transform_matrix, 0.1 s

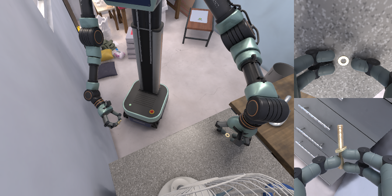R 524 59 734, 40 86 -32, 85 -21 49, 2, tips 0 -12 129, 12 7 130, -12 8 130. L 441 576 870, 0 -1 -100, -25 -97 1, 23, tips 0 20 130, 12 -20 131, -12 -19 131. Camera 728 348 1455, -50 -23 -84, -36 93 -4
right matrix: -0.352 0.847 0.398 0.524 0.467 -0.209 0.859 0.059 0.811 0.488 -0.322 0.734; gripper: 0.002; thumb: 0.000 -0.012 0.129; index: 0.012 0.007 0.130; middle: -0.012 0.008 0.130
left matrix: 0.969 -0.246 -0.005 0.441 -0.246 -0.969 -0.006 0.576 -0.003 0.007 -1.000 0.870; gripper: 0.023; thumb: 0.000 0.020 0.130; index: 0.012 -0.020 0.131; middle: -0.012 -0.019 0.131

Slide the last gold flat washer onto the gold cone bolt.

right gripper: 0.000; thumb: 0.000 -0.003 0.125; index: 0.012 0.000 0.125; middle: -0.012 0.000 0.126
left matrix: 0.969 -0.247 -0.005 0.441 -0.247 -0.969 -0.006 0.576 -0.003 0.007 -1.000 0.870; gripper: 0.021; thumb: 0.000 0.018 0.130; index: 0.012 -0.017 0.130; middle: -0.012 -0.017 0.131
